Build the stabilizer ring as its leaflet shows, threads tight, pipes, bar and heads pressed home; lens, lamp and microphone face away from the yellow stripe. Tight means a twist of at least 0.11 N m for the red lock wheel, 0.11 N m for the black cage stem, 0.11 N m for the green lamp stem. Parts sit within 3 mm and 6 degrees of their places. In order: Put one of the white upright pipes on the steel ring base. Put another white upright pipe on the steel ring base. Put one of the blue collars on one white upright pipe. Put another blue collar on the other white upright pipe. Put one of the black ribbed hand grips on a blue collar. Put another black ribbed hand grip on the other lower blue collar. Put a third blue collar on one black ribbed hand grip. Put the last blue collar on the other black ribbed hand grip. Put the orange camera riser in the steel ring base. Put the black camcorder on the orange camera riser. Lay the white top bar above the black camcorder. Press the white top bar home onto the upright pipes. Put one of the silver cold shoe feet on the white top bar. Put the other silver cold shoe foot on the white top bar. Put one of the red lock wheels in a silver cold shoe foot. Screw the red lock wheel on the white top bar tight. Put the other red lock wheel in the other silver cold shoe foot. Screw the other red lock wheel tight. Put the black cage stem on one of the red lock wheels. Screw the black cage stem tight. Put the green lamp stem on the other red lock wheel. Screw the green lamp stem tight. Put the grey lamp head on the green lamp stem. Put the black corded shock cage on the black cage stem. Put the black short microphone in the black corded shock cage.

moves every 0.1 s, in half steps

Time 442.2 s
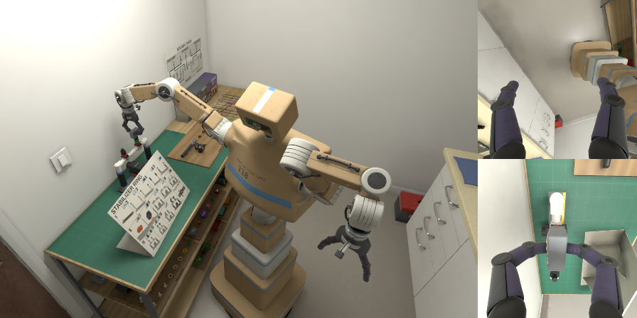C541 R361725565500600501593500463019t500481630i500516630e423648545 L579696361500600500428500569126t500575646i500426647e545629403

Rt500498500i500502500
Rt500496500i500504500
Rt500491500i500510500
Rt500491500i500510500
Rt500496500i500507500
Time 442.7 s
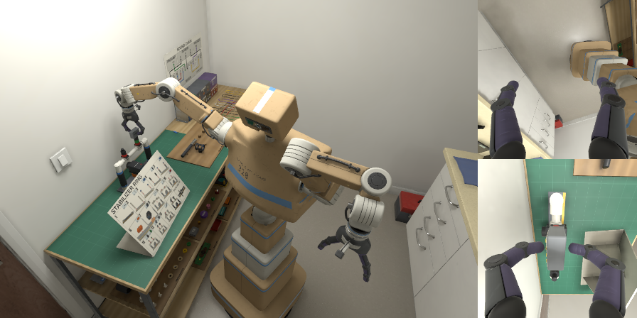C541 R362725565500600501593500463038t500471630i500526631e423648545 L580696361500600500428500569126t500575646i500426647e545629403

hold
Rt500502500
hold
R504484499
R504464499
R509432504498496501500t500493503i500509505
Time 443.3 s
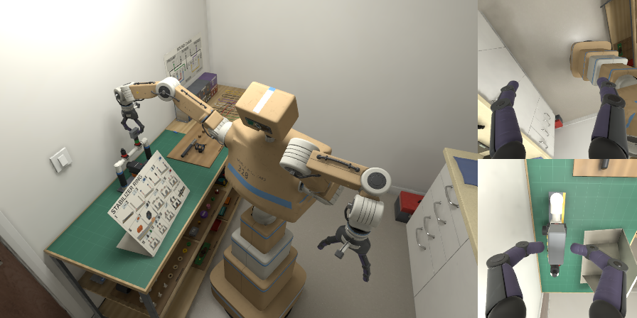C541 R361722565500600500593500463038t500472630i500527631e424647544 L579696361500600500428500569126t500575646i500426647e545629403

R521404509500490500500t500491505
R547418523500476500500
R583476540500456500500
R605532553499442498500
R608558557499438498500
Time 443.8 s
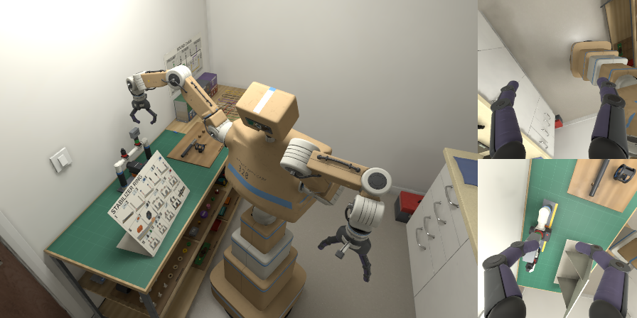C541 R376712573500600500600500491056t500464635i500536636e436635548 L580696361500600500428500569126t500575646i500426647e545629403

R607564555500440500500
R607566555500440500500
R609566554502438499500
R607564553502440499500
R607564555500440500500
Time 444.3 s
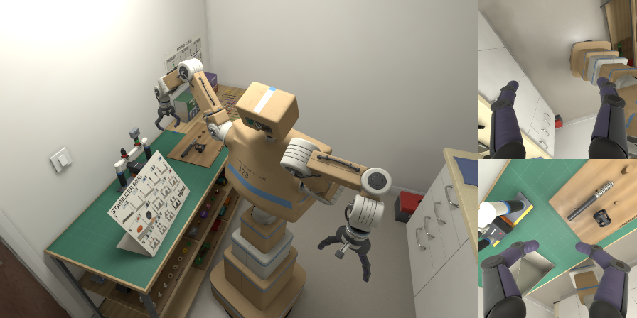C541 R406732588500600500587500549056t500463635i500536636e448631556 L580696361500600500428500569126t500575646i500426647e545629403

R605566555500440500500
R603566556502440499500
R605564553502440499500
R605570553500440500500
R600576550500444500500
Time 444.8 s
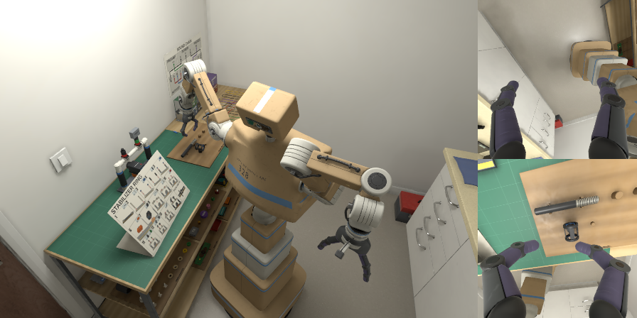C541 R429748601500600499555501584056t500463635i500536636e451636566 L580696361500600500428500569126t500575646i500426647e545629403

R579584541502456499500
R550592526502472499500
R521582511502488499500
R507556502
R504528499
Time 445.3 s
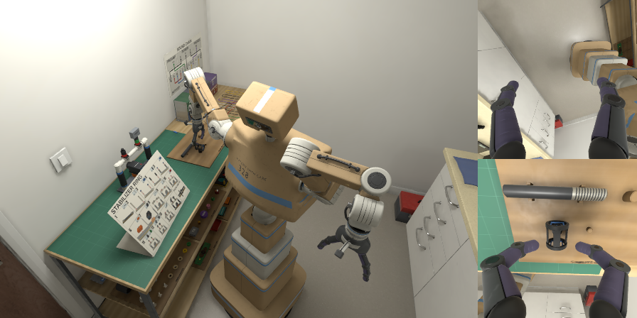C541 R441770607500600499535500594056t500463635i500536636e448650578 L579696362500600500428500569126t500575646i500426647e545629403

hold
R502500499
hold
hold
R502496499
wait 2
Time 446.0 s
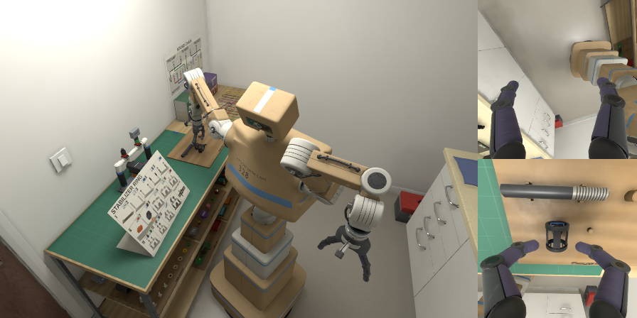C541 R440771607500600500535500594056t500463635i500536636e448651578 L580696361500600500428500569126t500575646i500426647e545629403

hold
R502514501500498500500
R502530501
R502542501
R504542501
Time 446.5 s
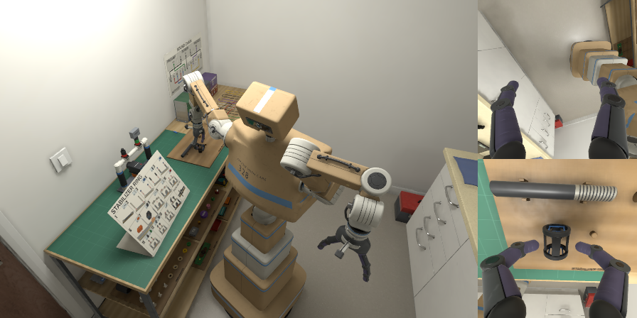C541 R441776608501600500534500594056t500463635i500536636e446656580 L579696361500600500428500569126t500575646i500426647e545629403

R504534499
R502520499
R502508499
hold
hold
Rt500503498i500495495
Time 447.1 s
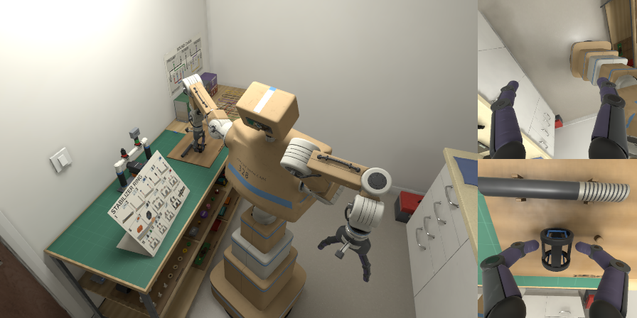C541 R441782607500600500534500594056t500463635i500536636e445661581 L580696361500600500428500569126t500575646i500426647e545629403

Rt500506495
Ri500495495
Ri500496498
Ri500495500
Ri500495500
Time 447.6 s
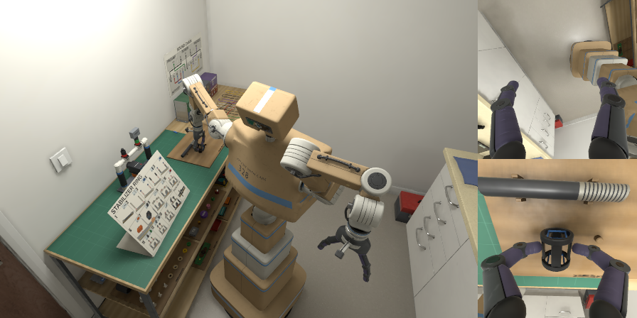C541 R441782607500600500534500594044t500469630i500530630e445661581 L580696361500600500428500569126t500575646i500426647e545629403

Rt500498501i500495500
Rt500497502i500495500
Ri500498500
Rt500504498i500493497
Rt500511496i500487494
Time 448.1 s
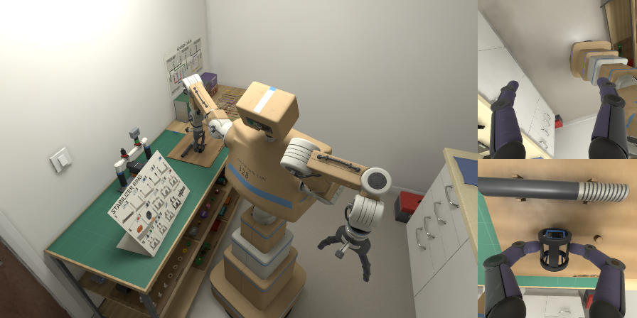C541 R441782607500600500534500594040t500467632i500524630e445661581 L580696361500600500428500569126t500575646i500426647e545629403

Rt500515494i500481490
hold
Rt500515494i500480491
hold
hold
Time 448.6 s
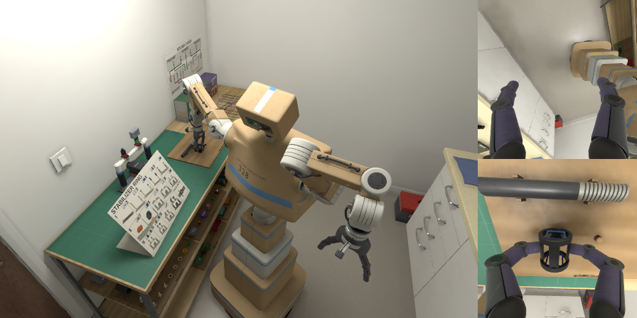C541 R440782607500600500534500594036t500470630i500523629e445661581 L580696361500600500428500569126t500575646i500426647e545629403

R504484501
R502468499500502500500
R490442492500518500500
R472424480500538500500
R449414470500566500500
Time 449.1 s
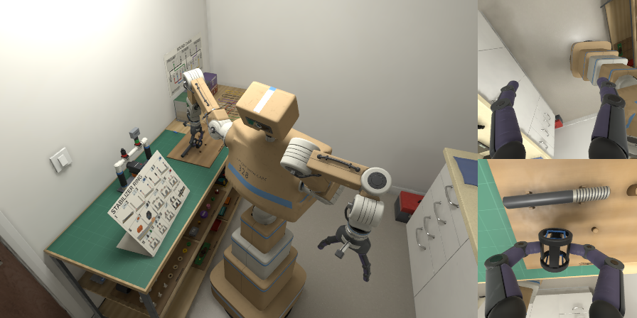C541 R437769605500600501551499586036t500470630i500523629e447651578 L580696361500600500428500569126t500575646i500426647e545629403

R434420461498586501500
R425420458498598501500e520450472
R425422458500600500500e518460475
R424420456500602500500
R424420456498602501500
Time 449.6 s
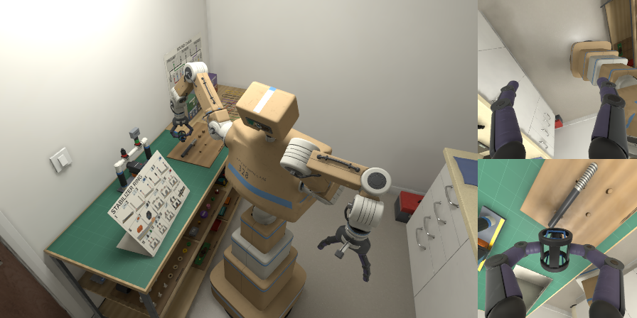C541 R417749594500600500599500515036t500470630i500523629e452639570 L579696361500600500428500569126t500575646i500426647e545629403

R425420458498600501500
R425422458498600499500
R424422456499600498500
R422420456500602500500
R425422458500598500500
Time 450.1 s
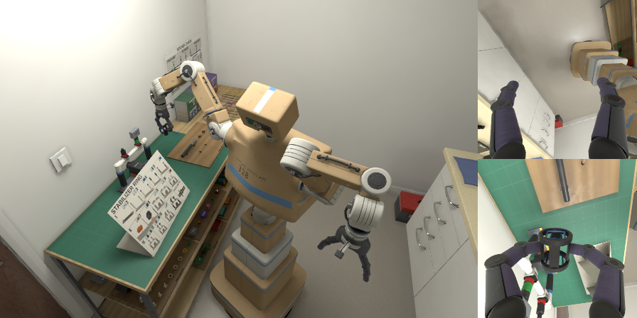C541 R396729582500600500573500432036t500470630i500523629e449635564 L579696361500600500428500569126t500575646i500426647e545629403

R427420457498600501500
R426422455498600501500
R424420456500602500500
R422420456500602500500
R425422458500600500500
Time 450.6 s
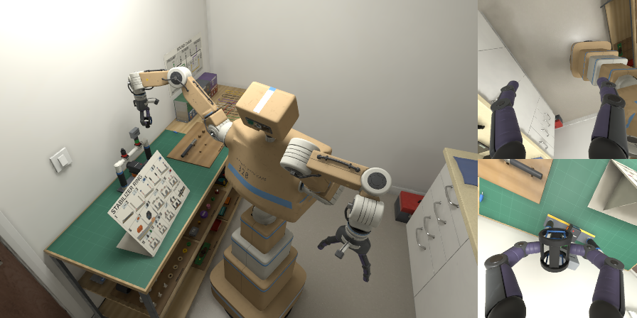C541 R376709571500600500493500400036t500471630i500523630e436637551 L579696361500600500428500569126t500575646i500426647e545629403

R432430462500588500500
R444442469501574502500
R464460480501552502500
R481474490500532500500
R494486500500514500500i500479490
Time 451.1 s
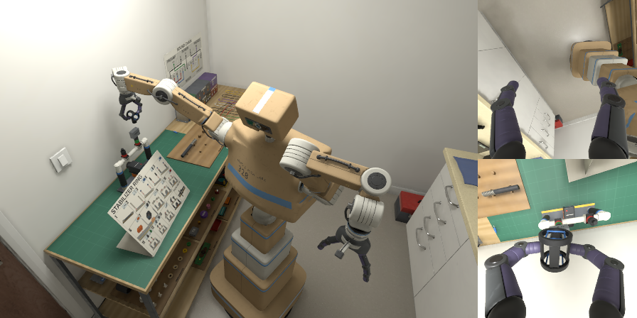C541 R365698564500600500445500416036t500471630i500523630e422647537 L580696361500600500428500569126t500575646i500426647e545629403

R501492502
hold
hold
B500500501
B497497511
B491492528
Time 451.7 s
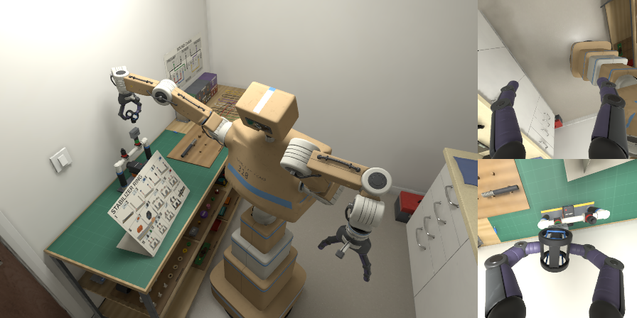C541 R363698563500600500446500416035t500470630i500523629e421648537 L581696362500600500427500568126t500575646i500426647e546629403

B485487546
B482485555
B482484557
B485487547
B490491532
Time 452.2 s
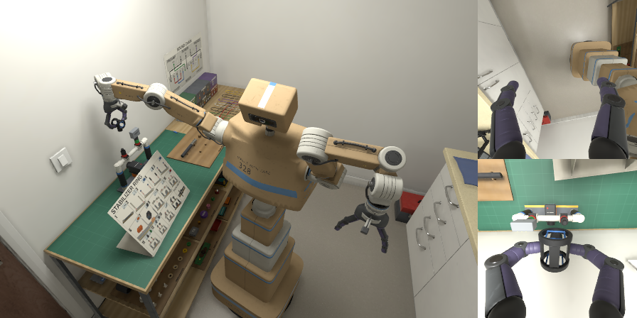C541 R353698544500600500460500408035t500470630i500523629e412648526 L599696382500600500417500555126t500575646i500426647e559629417

hold
hold
hold
R505496503
hold
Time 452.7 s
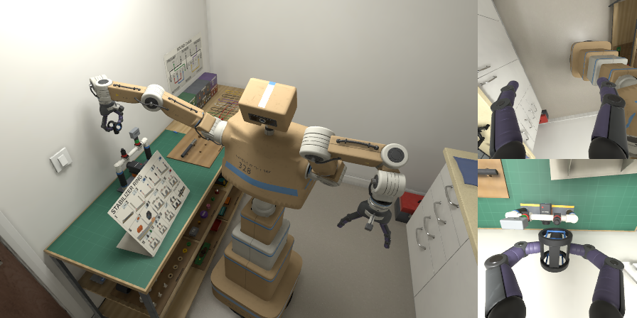C541 R350698539500600500464500407035t500470630i500523629e411648525 L603696385500600500415500552126t500575646i500426647e561629419

hold
hold
hold
R504518499
R504542499502500499500
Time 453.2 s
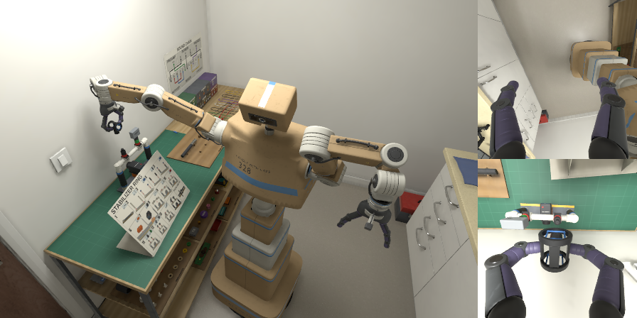C541 R350699539500600500464500407035t500470630i500523629e411648525 L603696386500600500415500552126t500575646i500426647e561629419

R504570499504500499500
R505584497506500498500
R505568497
R506540498
R504516501
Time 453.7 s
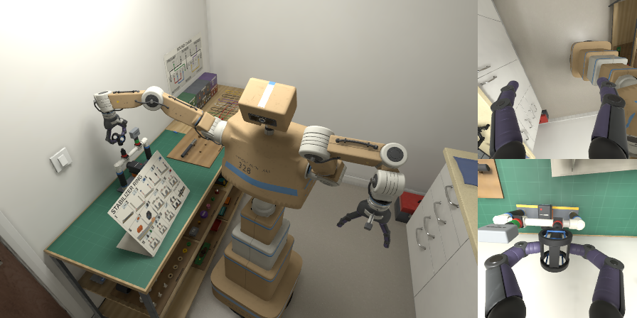C541 R350716539501600503464504407035t500470630i500523629e410650528 L603696386500600500415500552126t500575646i500426647e561629419

R504504501
hold
hold
hold
R504506499
R504518499
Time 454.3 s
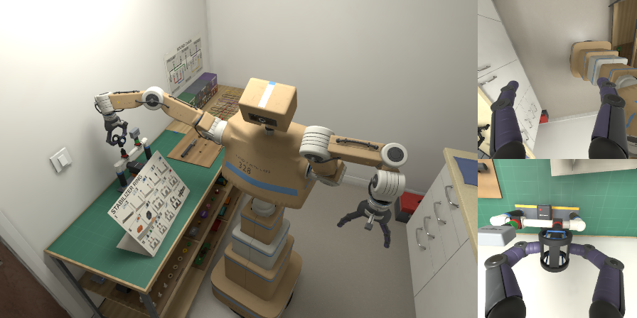C541 R350718538501600503464503407035t500470630i500523629e410651529 L603696386500600500415500552126t500575646i500426647e561629419

R504522499
R504518501
R504516501
R504514501
R504514501
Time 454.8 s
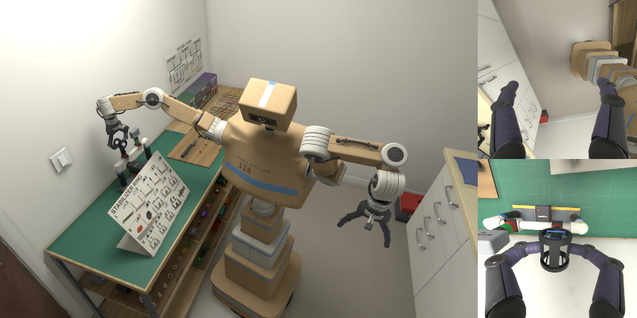C541 R350724538501600503463504407035t500470630i500523629e409652531 L603696386500600500415500552126t500575646i500426647e561629419

R504514501
R504516501
R504516501
R502520501t500513496i500479490
R502522501500500500500
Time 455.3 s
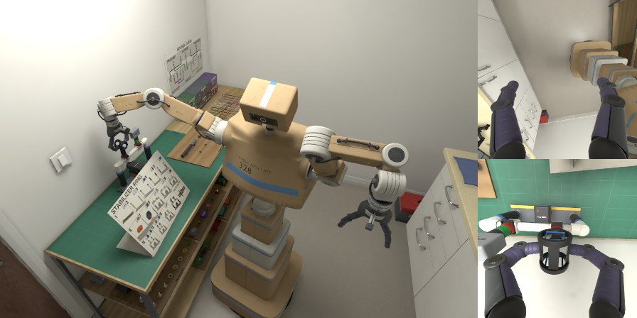C541 R350727538500600504463503407035t500470629i500522627e409653533 L603696386500600500415500552126t500575646i500426647e561629419

R502522501t500514496i500481493
R502518501
R501510504
R501500504
R502494501
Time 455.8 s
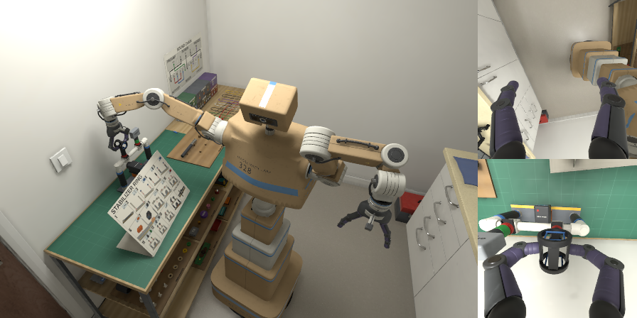C541 R350727538500600504463504407035t500470629i500522628e409653533 L603696385500600500415500552126t500575646i500426647e561629419

R502490501
R504490501
Ri500480491
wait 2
Rt500508498i500489496
Rt500501500i500499500
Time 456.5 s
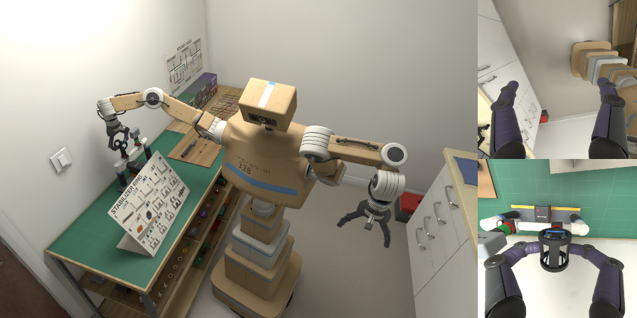C541 R350726538501600503463503407036t500470630i500522630e409652533 L603696386500600500415500552126t500575646i500426647e561629419

Rt500498500i500502500
Rt500496499i500504499
Rt500494503i500512505
Rt500491507i500514506
Rt500498504i500510505
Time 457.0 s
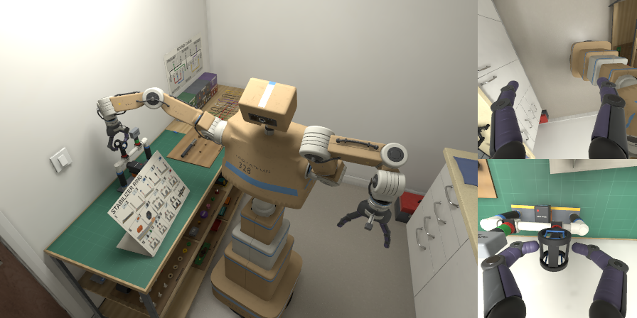C541 R350726538501600503464503407049t500464632i500530632e409652533 L603696386500600500415500552126t500575646i500426647e561629419

Ri500504502
hold
Rt500502499
R504490501t500500501i500499500
R504476501
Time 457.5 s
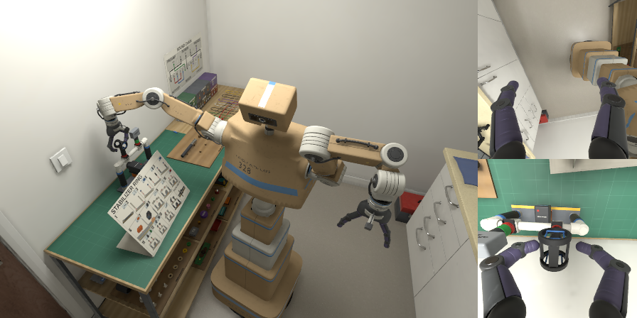C541 R350725538501600503464503407056t500464635i500537636e409652532 L603696386500600500415500552126t500575646i500426647e561629419

R512452505500508500500t500510495i500488495
R524430514500520500500t500504499i500494499
R548428527498540501500t500500498i500497495
R575448541498562501500t500504497i500500497e550444557
R584474546498570501500e560446581
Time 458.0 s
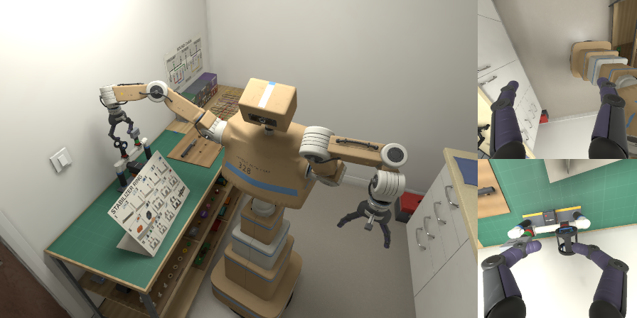C541 R358712543500600502440502420045t500468633i500530631e416643537 L603696385500600500415500552126t500575646i500426647e561629419

R578490544499566498500t500502497i500495499e561462577
R560496534499552498500t500500499e544478557
R540498520499534498500t500505499i500496499e527490534
R523498510500518500500t500511497i500491496e515496519
R512498505502508499500t500502500i500496499e505498503
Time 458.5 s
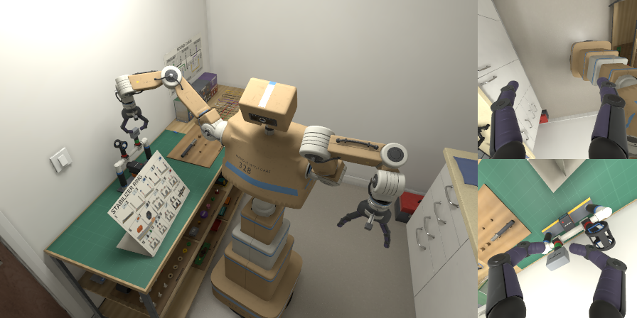C541 R371711550501600501414501449034t500474629i500525630e427637552 L603696386500600500415500552126t500575646i500426647e561629419

Rt500503499i500491497
Rt500495502i500504502
Ri500505502
B497500495
B490499481
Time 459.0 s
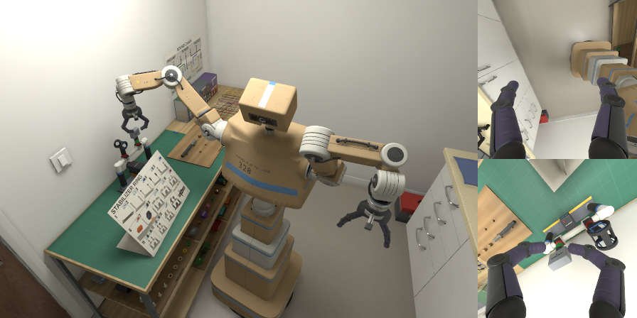C541 R372711551501600502413502450032t500475630i500523630e428637552 L603696386500600500415500552126t500575646i500426647e561629419

B480498463
B472497449
B469497443
B472498447
B479498460
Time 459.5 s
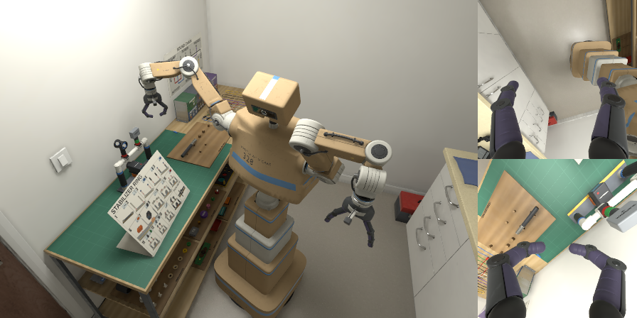C541 R390711590501600501406501466034t500474630i500525630e445637581 L591695389500600500425500566126t500575646i500426647e554629428

B489499479
hold
hold
hold
hold
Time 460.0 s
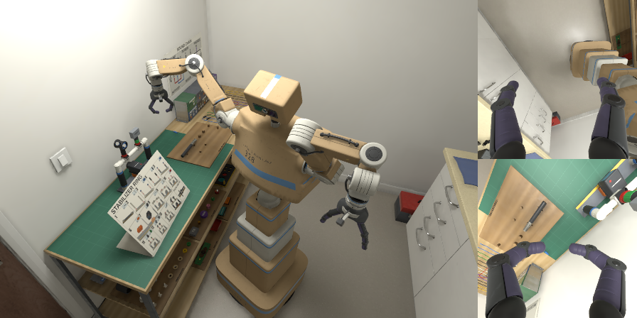C541 R395711596502600502405502469034t500474630i500525630e450637586 L587696387500600500428500569126t500575646i500426647e553629429

hold
hold
hold
hold
hold
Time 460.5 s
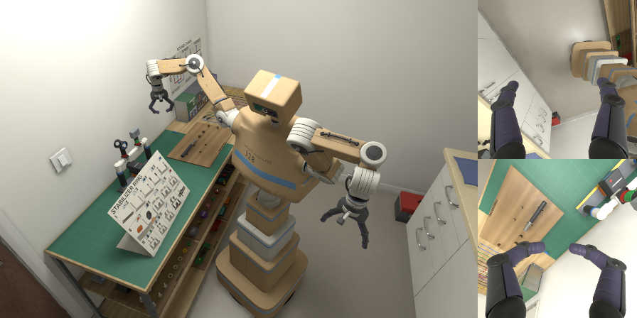C541 R395711597501600501405502469034t500474630i500525630e450637586 L588696388500600500427500569126t500575646i500426647e553629429

hold
R511516503500506500500
R520540505500512500500e514512531
R532574510500522500500e523530556
R542600512499530502500e527550573
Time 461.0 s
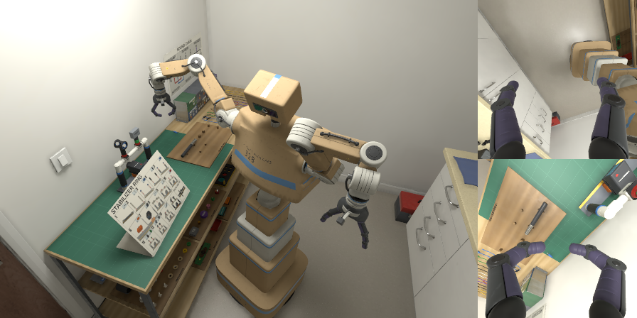C541 R398719598502600501403502477034t500474630i500525630e452640593 L588696388500600500427500569126t500575646i500426647e553629429

R544616511499534502500e526564576
R546620511501536502500
R546618511501536502500
R548620510501536502500
R549618512501536502500
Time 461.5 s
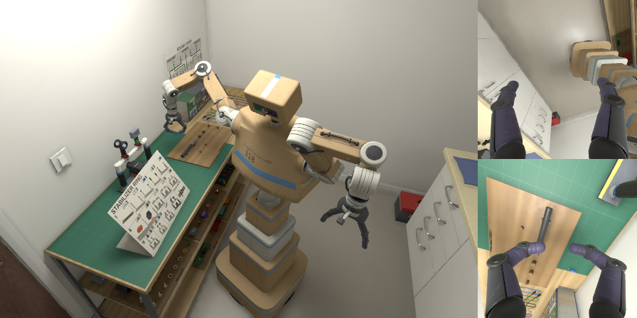C541 R409751601501600500400501509034t500474630i500525630e458657609 L588696388500600500427500569126t500575646i500426647e553629429

R547616513499536502500
R544606511499534502500
R536588509500526500500
R524564506500516500500
R511540503
